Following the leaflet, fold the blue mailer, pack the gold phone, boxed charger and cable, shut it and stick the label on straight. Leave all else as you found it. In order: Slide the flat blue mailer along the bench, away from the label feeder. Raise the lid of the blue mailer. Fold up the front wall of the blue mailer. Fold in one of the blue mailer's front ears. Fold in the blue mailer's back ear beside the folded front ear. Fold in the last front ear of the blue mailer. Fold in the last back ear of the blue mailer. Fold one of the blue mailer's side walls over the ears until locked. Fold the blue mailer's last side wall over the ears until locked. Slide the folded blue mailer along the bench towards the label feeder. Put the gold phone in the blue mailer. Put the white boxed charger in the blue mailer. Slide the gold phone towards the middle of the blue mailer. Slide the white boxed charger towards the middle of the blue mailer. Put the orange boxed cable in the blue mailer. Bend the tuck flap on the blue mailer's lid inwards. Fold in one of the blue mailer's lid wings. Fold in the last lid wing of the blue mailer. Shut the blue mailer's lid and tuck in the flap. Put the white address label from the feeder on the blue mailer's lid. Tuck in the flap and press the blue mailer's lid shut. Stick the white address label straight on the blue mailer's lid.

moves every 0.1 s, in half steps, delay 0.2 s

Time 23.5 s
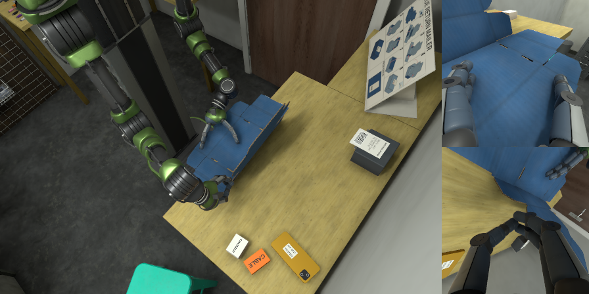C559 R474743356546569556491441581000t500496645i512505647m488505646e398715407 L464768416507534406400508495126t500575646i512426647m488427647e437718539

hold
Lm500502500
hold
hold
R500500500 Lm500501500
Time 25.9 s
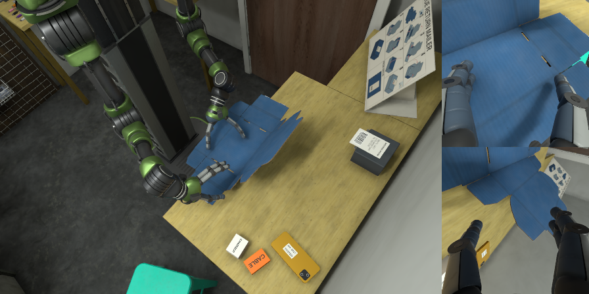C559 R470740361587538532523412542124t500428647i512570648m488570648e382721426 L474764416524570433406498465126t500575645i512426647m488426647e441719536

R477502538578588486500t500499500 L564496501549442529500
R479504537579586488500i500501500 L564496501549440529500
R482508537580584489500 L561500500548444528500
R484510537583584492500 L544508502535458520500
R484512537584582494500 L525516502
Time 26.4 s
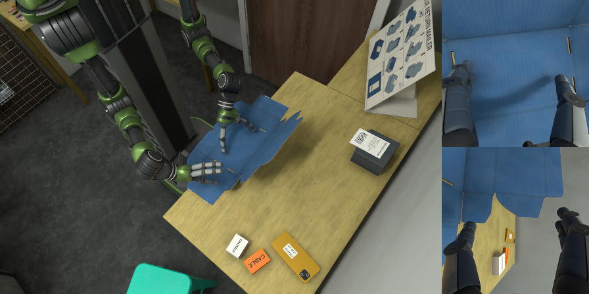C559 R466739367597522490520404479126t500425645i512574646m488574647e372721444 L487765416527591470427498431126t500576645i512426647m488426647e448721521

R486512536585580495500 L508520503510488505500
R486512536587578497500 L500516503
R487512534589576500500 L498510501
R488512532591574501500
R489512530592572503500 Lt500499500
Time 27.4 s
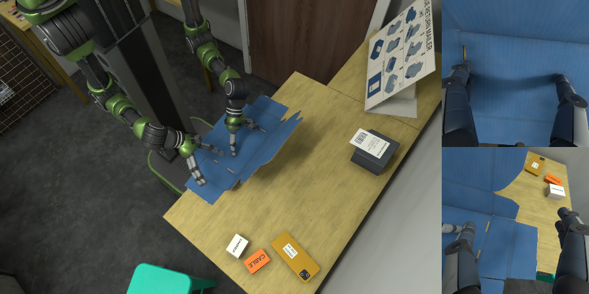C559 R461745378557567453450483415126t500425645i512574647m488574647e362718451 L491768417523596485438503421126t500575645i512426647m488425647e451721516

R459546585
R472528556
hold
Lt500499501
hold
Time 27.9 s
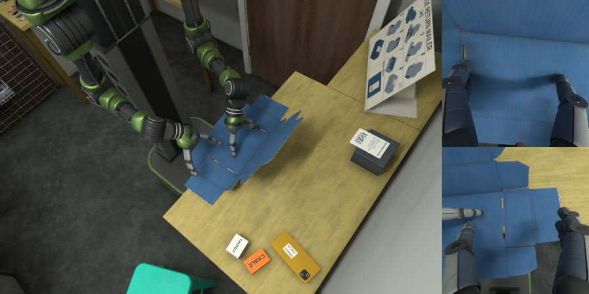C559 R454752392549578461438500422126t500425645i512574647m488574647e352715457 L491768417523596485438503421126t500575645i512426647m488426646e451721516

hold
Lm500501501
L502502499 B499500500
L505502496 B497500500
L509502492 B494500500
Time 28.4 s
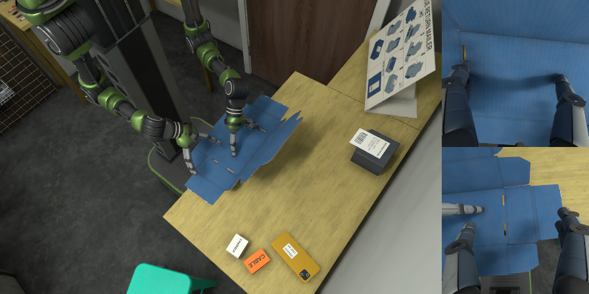C559 R454753392549578461438500422126t500425645i512574647m488574647e351714457 L491768417523596485438502421126t500575646i512426647m488426647e451721516

R498498501 L513502491m500502500 B492500500
L516502488 B490500500
L520502486t500499500 B489500500
L521502482 B487500500
L526502478m500501501 B486500500
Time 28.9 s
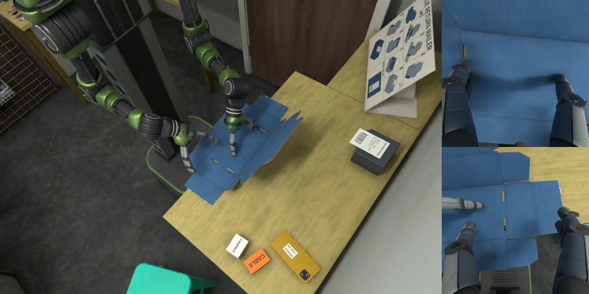C559 R451753395549578461438500422126t500425645i512574647m488574647e348714460 L490768417523596485438502421126t500575646i512426647m488426646e449721516

L527502477 B485500500
L530502477 B485500500
L532502475 B484500500
L532502475 B484500501
L530502474 B484500501
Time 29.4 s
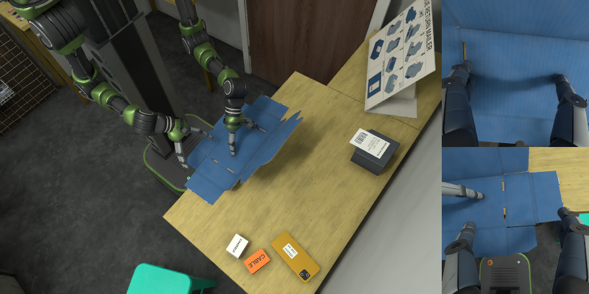C559 R445752400549578461438500422126t500425645i512574647m488574647e342715465 L490768417523596485438503421126t500575645i512426647m488426647e446721515

L530502477 B485500500
L529502478 B486500500
L526502481 B488500500
L523502480m500501500 B490500500
L520502483m500500499 B491500500
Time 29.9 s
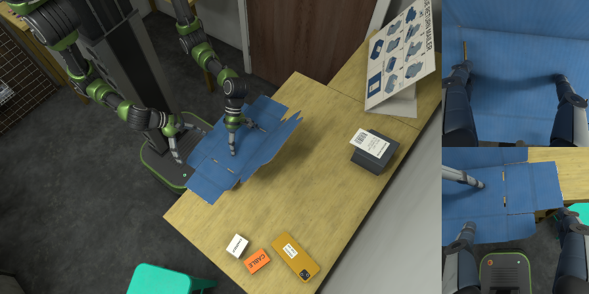C559 R439752405549578461438500422126t500425645i512574647m488574647e336715470 L490768418523596485439503421126t500575645i512426647m488427647e444719514

L517502486m500500499 B493500500
L513502491m500500501 B495500500
Lm500500501
hold
hold
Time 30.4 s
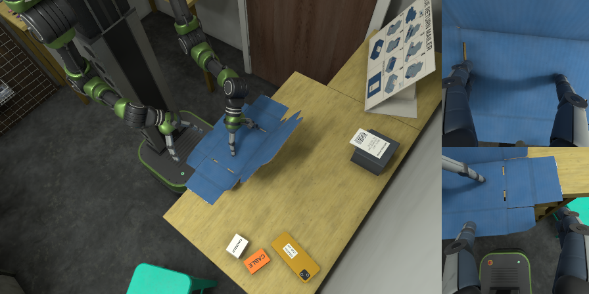C559 R436752408549578461438500422126t500425645i512574647m488574647e334715473 L490768417523596485438503421126t500575645i512426647m488425647e444718513

hold
Lt500498501
hold
Lm500502500
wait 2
R492524536491500489500 L500508500
R483548570483500477500 L500514497
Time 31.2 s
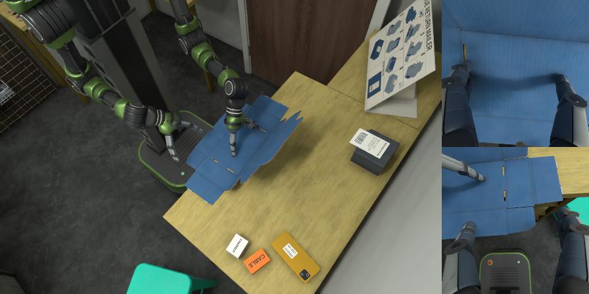C559 R436752407549578461438500422126t500425645i512574647m488574647e334715472 L491768417523596485438503421126t500575645i512426647m488426646e444718513

R474572593478498471500 Lm500502501
R470584591477500470500 L500514500
R478602561482500479500 Lt500498501m500503502
R492612525
R524588485491502489500 Lm500504502
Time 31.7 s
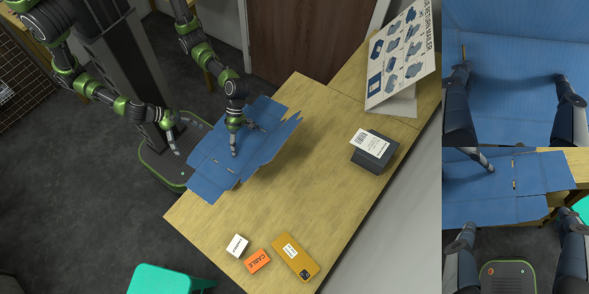C559 R434761419559567455438501421126t500425645i512574647m488574647e319708474 L491768417523596484438502421126t500575645i512426647m488425646e444718512

R553548460491500489500
R554492459496500495500 Lm500505502
R542448469505500506500
R530422477516500518500 Lm500506502
R530414477522500529500 Lt500499501
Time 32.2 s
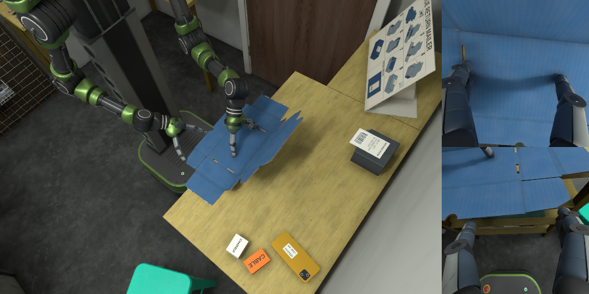C559 R439775418564558450438500421126t500425645i512574646m488574647e321711469 L491768416523596484438502421126t500575646i512426647m488424646e444718512

R536418469526502533500
R543428461524502535500 Lm500507503
R549444456523504530500
R555456450521504527500
R560474446517504523500i500499501 Lt500498500
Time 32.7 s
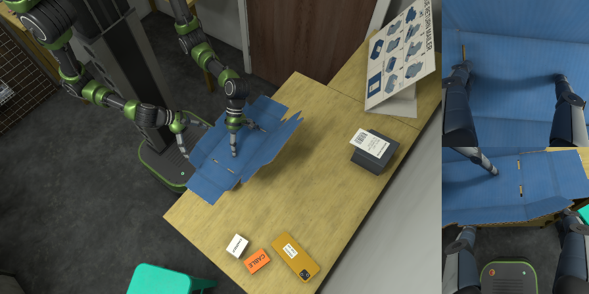C559 R446760413552575460439500420126t500425646i512575646m488574647e334716465 L491768416523596484439502421126t500575646i512426647m488425646e444718512

R564490445514502520500
R564512448516502518500 Lm500507502
R559526452516502518500i500498500 Lm500508503
R544526465
R526520478
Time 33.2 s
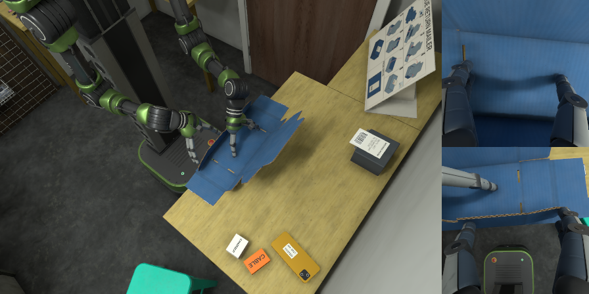C559 R457757404540586469439500421126t500424645i512574647m488574647e354721453 L491768416523596484439502421126t500576645i512426647m488426646e444718513

Rt500502501 Lt500496501
Rt500502501 Lt500497501
Lt500497502
Rt500503501
Lm500509503
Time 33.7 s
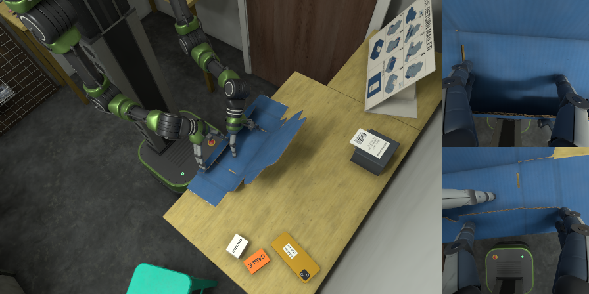C559 R461760401536589472438500421126t500424645i512575646m488574647e359721450 L491768416524596485439503421126t500576645i512426647m488425646e444718512

Ri500497502
Rt500503501i500496502
R496500501
R464488510504500505500
R428478520505500506500 Lt500496502
R407482514506500508500i500496501 Lm500509503
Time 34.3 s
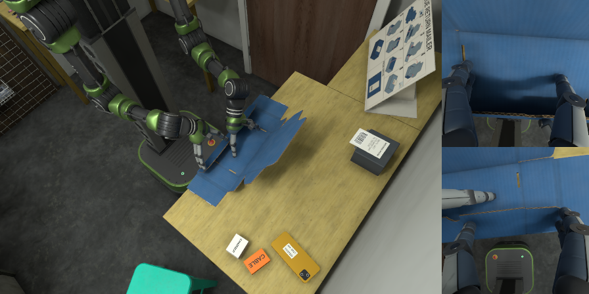C559 R460760401536589472438500421126t500425645i512574647m488574647e358721450 L491768416524596485439503421126t500576645i512426647m488425646e444718512

R403492504t500499500i500498501 Lt500496501
R410502493504500505500
R413510482i500502500 Lm500510503
R414518461i500502499 Lt500496502
R410526435i500502499
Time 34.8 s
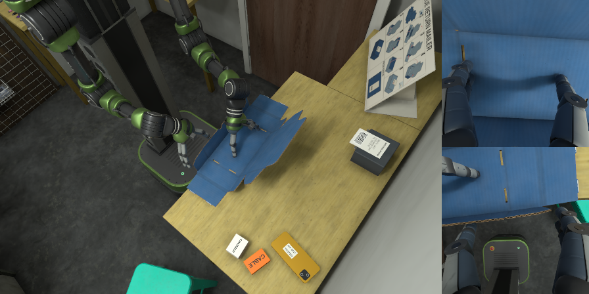C559 R442758401533591475439501421126t500425646i512572648m488574647e350720458 L491768416524596485439502421126t500576645i512426647m488425646e444718512

R406532415 Lt500495502
R409534409
R433526431 Lm500511504
hold
hold
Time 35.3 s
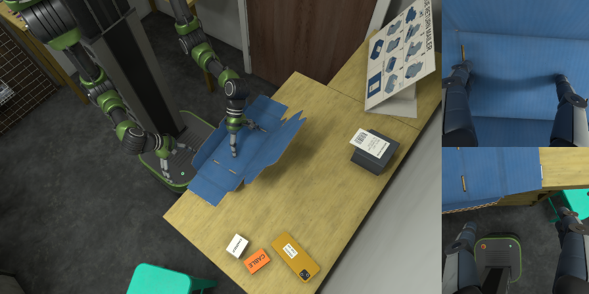C559 R425764387533591475439501421126t500425646i512573647m488574647e353720461 L491768416523596485439502421126t500576645i512426647m488425646e444718512

Lt500495502
Lm500512504
hold
R502500499 L498516504
R507504489498498501500 L503518500502498499500m500513505
R519504476500496503500 L509522495502496499500
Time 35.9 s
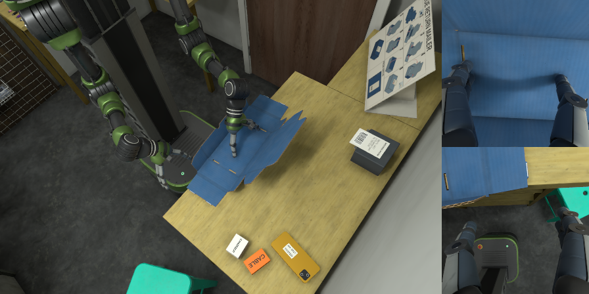C559 R423765385533591475438500421126t500425646i512573647m488574647e354720461 L491768416523596485439502421126t500575645i512426647m488425646e444718512

R549492453504496507500
R582476435510496512500
R600472441516498518500 L509522498m500514505
R605474463517498523500 Lt500494503
R597482493515500521500 Lm500515505
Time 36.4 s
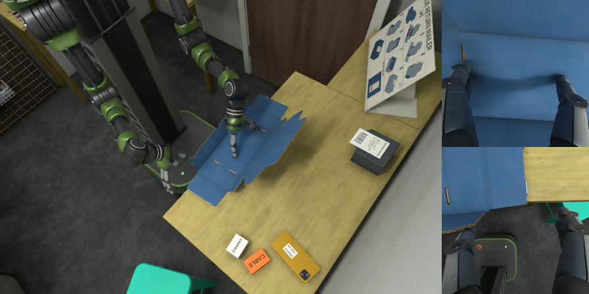C559 R433763377528594479440500420126t500425646i512573647m488574647e362721447 L491768416524596485440502420126t500576645i512426647m488424646e445718511

R588488517511500516500
R576494540512502514500
R565500555510500512500t500499499 Lm500516505
R550510568510500512500t500498499
R532518575509500511500 Lt500493503m500516505
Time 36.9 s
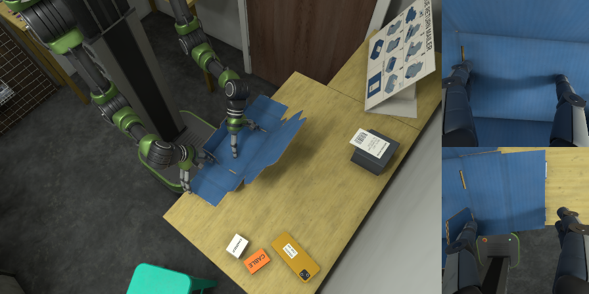C559 R449760380516598488440500420126t500427646i512573647m488574647e372719435 L492768416523596485440502420126t500576645i512426647m488425646e445718511

R511524575506500508500t500497499
R496526569 Lt500492503m500517505
R489522549
hold
R498506510 Lt500491503
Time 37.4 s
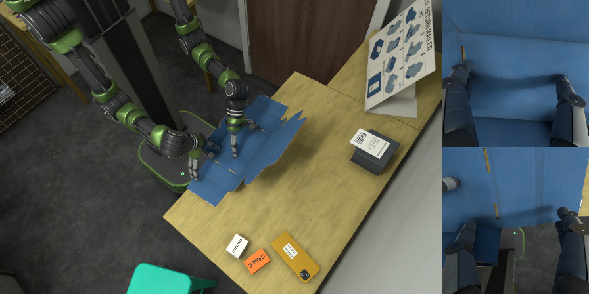C559 R451764394511599492440500420126t500424645i512573647m488574647e370720440 L492768416524596485440503420126t500576645i512426647m488425646e445718511

Lm500518505
hold
R502496496 Lt500491503
R502470477 Lt500490503
R499440459t500501500 Lm500519505
R491422450 Lt500490504
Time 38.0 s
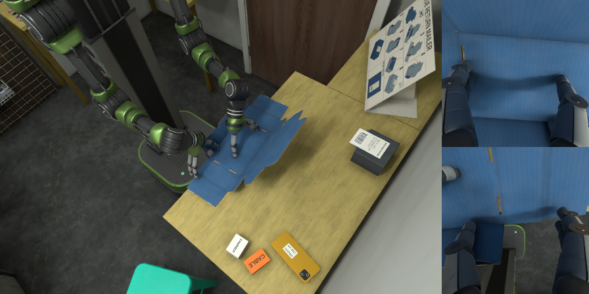C559 R451764395511599492440500420126t500424645i512573647m488574647e370720440 L492768416524596485440503420126t500576645i512426647m488425646e445718511

R480416452 L506518500
R472418458 L506500500m500520506
R471424457 L511480507499498498500t500489505
R486454431500500503500 L538478538491500487500
R505484398500500506500 L569482578484500475500
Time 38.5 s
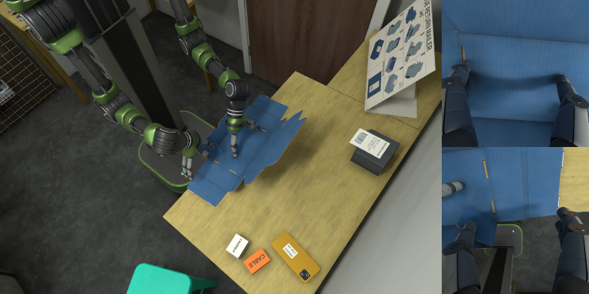C559 R448750386512599492441500420126t500425645i512573647m488574647e374719435 L492768415524596486440503420126t500574646i512426647m488428647e445718511

R520510372501500507500 L593490612476502463500t500503499m500501501
R528522360501500507500 L600496620473502460500t500508497m500487497
R533534356501500510500 L576516593481502469500t500508497m500484496
R538544360500500513500 L545532553489500481500m500487496
R551554369500502516500 L518532521
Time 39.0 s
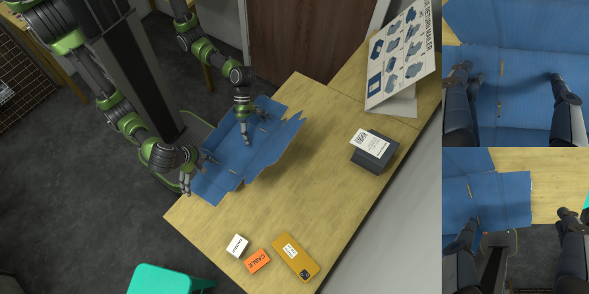C559 R450748365508599493441499420126t500425645i512573647m488574647e384713418 L507765431540588474440504420123t500571647i512426647m488436650e438721526

R562560384502502514500 L505522506t500501499
R569556412499500511500
R570552440498500507500
R571548460 L500518506
R568542487498500504500
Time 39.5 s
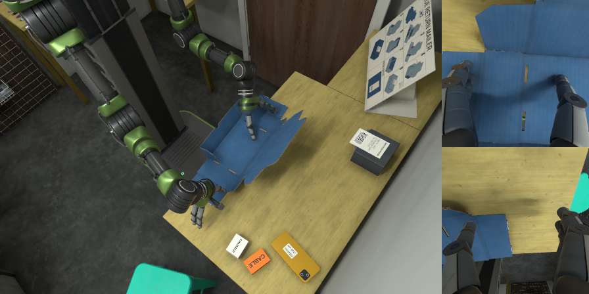C559 R460759341499600495440495420126t500425645i512573647m488574647e400695397 L511768435546584471440505420126t500576645i512426647m488426647e437721528

R562534529502500509500
R541520560506500510500 Lt500498501m500500499
R503500568
R467484563504500505500 Lt500497502
R444474558
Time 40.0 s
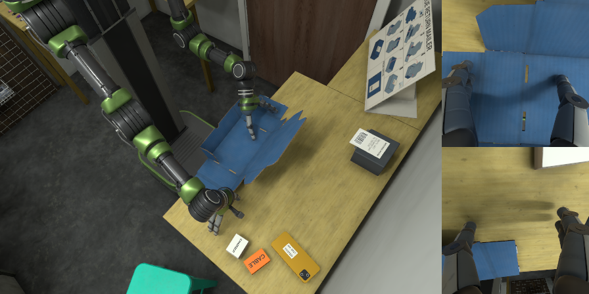C559 R472766343494600496441493420126t500425645i512573647m488574647e409685394 L511768435546584471440505420126t500577644i512426647m488426646e437721528

R442470568498500494500 Lt500496502
R452468583490500482500 Lm500500501
R474470596480498464500 Lt500495502
R499474601471496451500
R521486595466496439500
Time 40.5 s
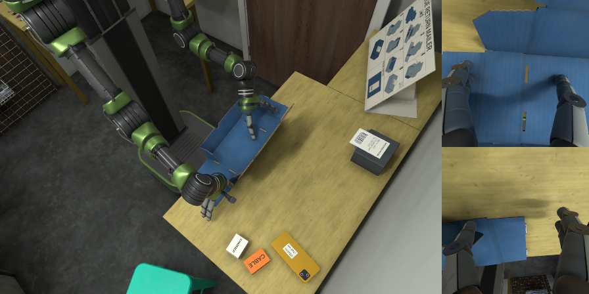C559 R463761355498600494440494420126t500425645i512573647m488574647e394707412 L511768435545584470440504420126t500576645i512426647m488425646e437721528

R536498585464498436500t500499500 Lm500501501
R549512569468498444500 Lt500495502
R557522554474500457500
R564528535482500473500
R561530519t500498500 Lm500502500
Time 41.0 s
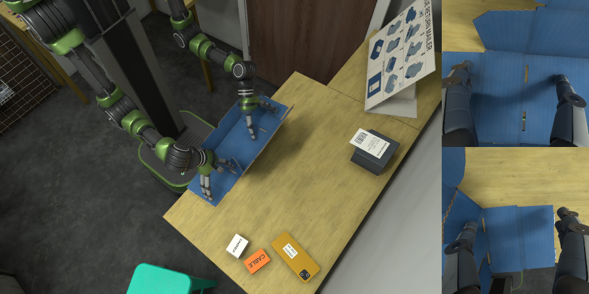C559 R469760371535590473440499420126t500426646i512573647m488574647e377718433 L511768435546584470440504420126t500576645i512426647m488425647e437721528

R546522508 Lt500494502
Rt500499500
Lm500502501
Rt500500499
hold
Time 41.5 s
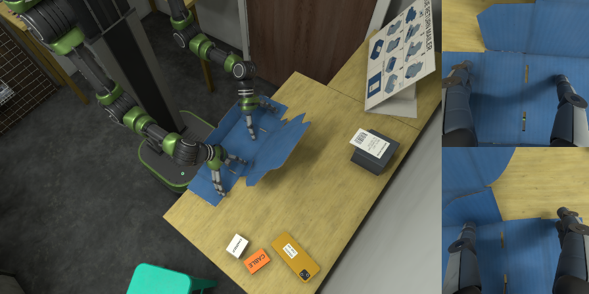C559 R479764374542585468440500420126t500424646i512573647m488574647e379718434 L511768435545584470440504420126t500576645i512426647m488425646e437721528

R498496504t500500499 Lt500493503
R486482515 Lm500503502
R472468529
R463468552
R472476569497494503500 Lt500493503m500504501
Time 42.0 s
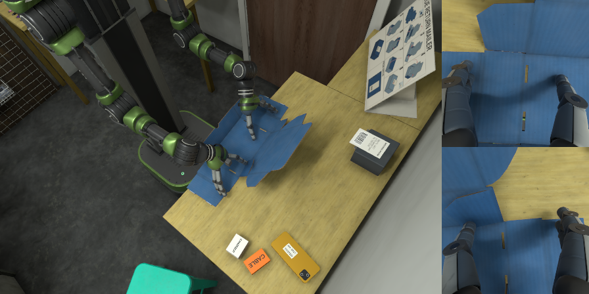C559 R478763375542585468440500420126t500424645i512573647m488574647e377719435 L511768435545584470440504420126t500576645i512426647m488425646e437721528

R502480570486476517500t500501501
R538476560472454532500 Lt500492503
R563470549463438542500
R569470541461436544500
R552476530472454535500
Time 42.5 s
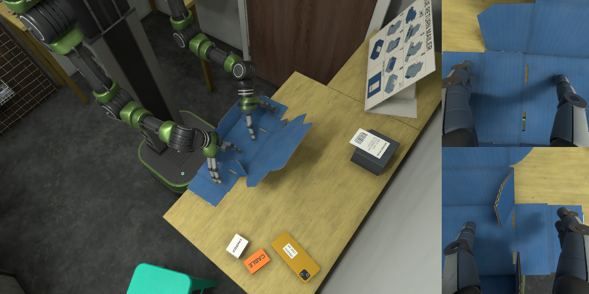C559 R477758387539586466453487413126t500425646i512573647m488574647e378719437 L511768435546584470440504420126t500576645i512426647m488425646e437721528

Lm500505502
R511494509494488508500 Lt500491503
hold
R501498502500498500500 Lt500491504
hold
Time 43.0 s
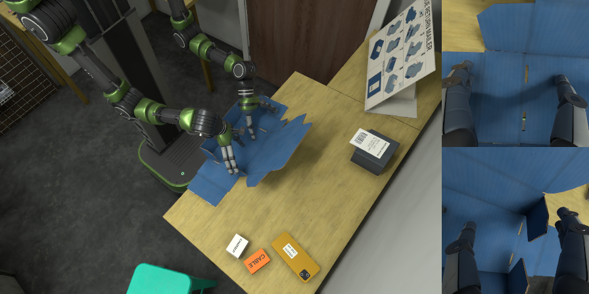C559 R484755391532587462480467408126t500425646i512573647m488574647e387716435 L511768435545584470440504420126t500576645i512426647m488425646e437721528

R504500502 Lt500491504m500506502
R513508510498502504500
R521512519497502505500
R524514522495502507500 Lt500490504m500506503
R517514523497500503500
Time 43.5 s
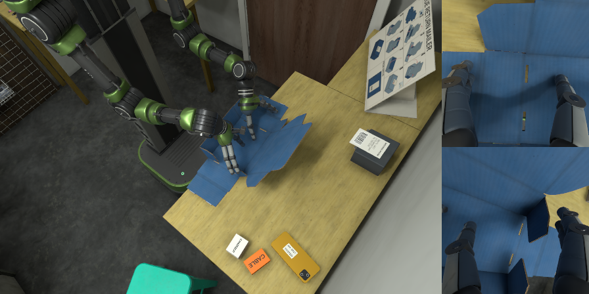C559 R485755392532587462480467408126t500425646i512573647m488574647e389716435 L511768435545584470440504420126t500576645i512426647m488425646e437721528

R503516521495502497500
R490514522492502488500 Lt500490503
R481514524490504485500 Lm500507502
R477512522489504481500 Lt500490503
R475512524489504481500
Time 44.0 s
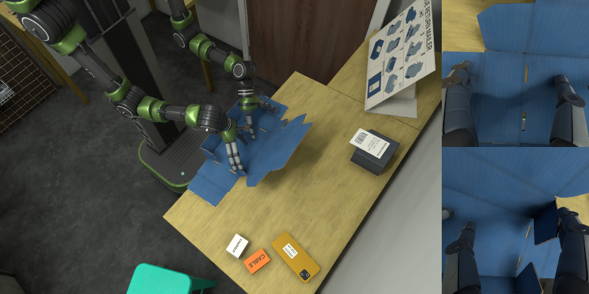C559 R487758396532585458478464409126t500425646i512574646m488574647e386717438 L511768435545584470440504420126t500575645i512426647m488425647e437721528

R474512522489504481500
R474512522490504482500 Lm500507503
R476514521493502482500 L497508508503498503500t500490504
R483518514495502488500i500497501 L488474520502498509500m500508503
R491522511 L478438539500498516500
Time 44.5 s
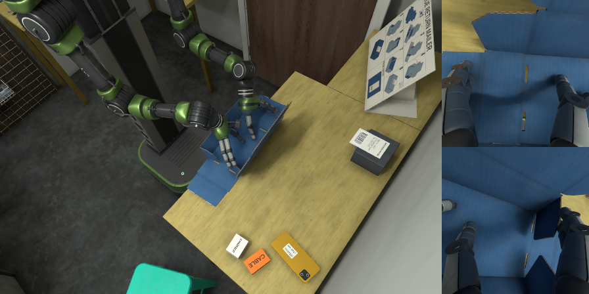C559 R482760400541577451471460413126t500425646i512576646m488574647e374720444 L511768435545584470440504420126t500575645i512426647m488425646e437721528

Rt500499499i500497501 L472410566500498516500
R495522504t500497499 L470400588503498513500t500505498m500497499
R496520501t500495498 L471406604506500510500t500508497m500494498
Ri500496502 L470416610508500512500t500508497
Rt500493497 L461448618509500511500
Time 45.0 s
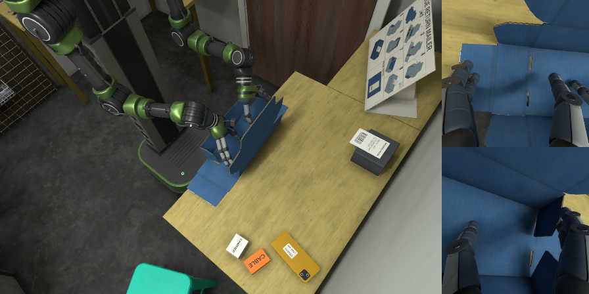C559 R481761401545574451468462413126t500429647i512576646m488574647e371721445 L507755445539588471441500419123t500569648i512426647m488431648e432721533

Ri500495502 L452480625510500512500
Rt500492496 L445506629510500512500
Rt500491496i500494502 L442520626510500512500
L449542610
Rt500491496 L464564584504498505500
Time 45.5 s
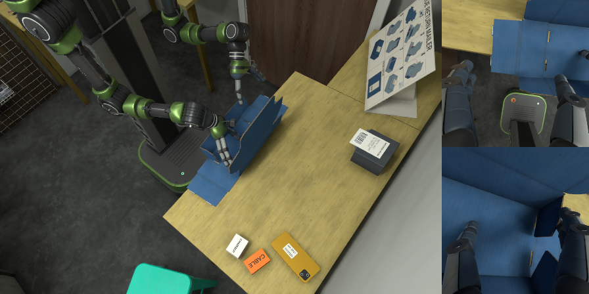C559 R481761401546574451468462413126t500428647i512575646m488574647e371721445 L499748469532592476440500420126t500575646i512426647m488427647e419720540

Rt500490496 L492592543499498498500
L515602511495500494500
Rt500490495i500495502 L522580495496500493500
Rt500489495 L524542488499500496500
Ri500494502 L549498468504500505500
